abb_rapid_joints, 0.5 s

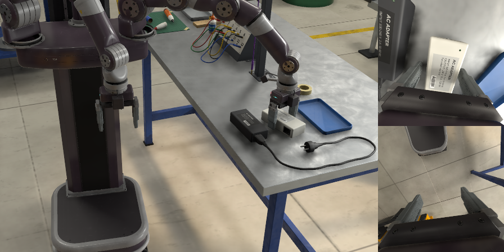R joints -38 34 31 78 0 37 38, 406 81 118, 0 0 -100, 0 100 0, 94. L joints 59 71 12 51 0 46 -35, 332 649 22, 0 0 -100, -41 91 0, 88. Torso joints 749. Camera 1734 -12 955, -82 19 -54, 22 98 2
T_ROB_R: MoveAbsJ [-37.8,33.9,31.4,78.2,0.0,36.6,37.8], vmax, fine, tool0;
T_ROB_R: g_MoveTo 94.0;
T_ROB_L: MoveAbsJ [59.4,70.9,12.1,50.8,-0.1,46.1,-35.1], vmax, fine, tool0;
T_ROB_L: g_MoveTo 88.2;
Set_torso [749.0];

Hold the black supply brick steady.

T_ROB_L: MoveAbsJ [59.5,63.0,12.1,55.4,-0.1,49.2,-35.1], vmax, fine, tool0;
